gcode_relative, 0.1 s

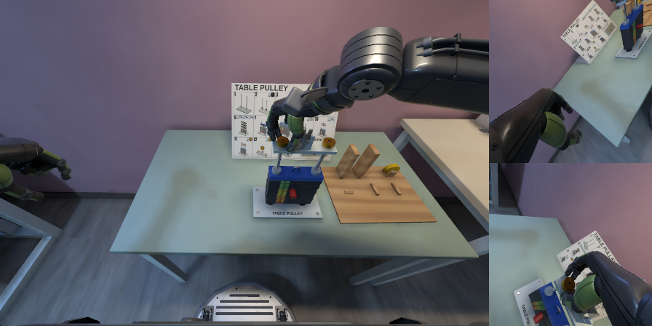R 423 -89 296, 0 -1 -100, 85 53 0, 32, tips 14 23 124, 24 70 125, 6 69 125, -9 40 62, -21 39 56. L 311 396 276, 0 -1 -100, -90 43 -1, 23, tips 15 -20 125, 15 -74 125, 6 -43 74, -10 -40 66, -21 -39 60. Base. Head 0 49. Camera 98 1 585, 66 0 -75, 0 -100 0

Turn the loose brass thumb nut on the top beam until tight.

T1 G91 G1 X0.0 Y0.0 Z0.0 A-0.1 B-0.5 C9.7 S32.0
T2 G91 G1 X0.0 Y0.0 Z0.0 A0.0 B0.0 C0.0 S23.0
